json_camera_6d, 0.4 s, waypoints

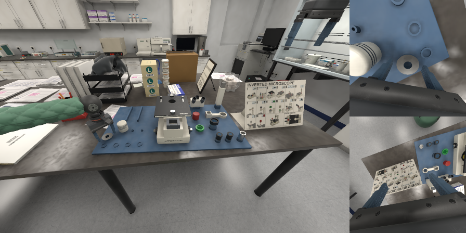R 511 -292 460, 0 80 60, -100 1 -2, 110. L -395 108 676, 0 80 60, -66 45 -60, 76. Base. Head -1 36. Camera 1419, 0 -80 -60
{"right": {"position": [0.511, -0.292, 0.460], "rotation": [0.026, 0.597, -0.801, -1.000, 0.015, -0.021], "gripper": 0.110}, "left": {"position": [-0.395, 0.108, 0.676], "rotation": [0.748, 0.397, -0.532, -0.664, 0.449, -0.598], "gripper": 0.076}, "base": [0.000, 0.000, 0.000], "head": [-0.025, 0.635]}

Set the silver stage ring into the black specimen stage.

{"right": {"position": [0.511, -0.292, 0.460], "rotation": [0.026, 0.598, -0.801, -1.000, 0.015, -0.021], "gripper": 0.110}, "left": {"position": [-0.395, 0.112, 0.679], "rotation": [0.748, 0.396, -0.532, -0.664, 0.448, -0.599], "gripper": 0.026}, "base": [0.000, 0.000, 0.000], "head": [-0.026, 0.635]}
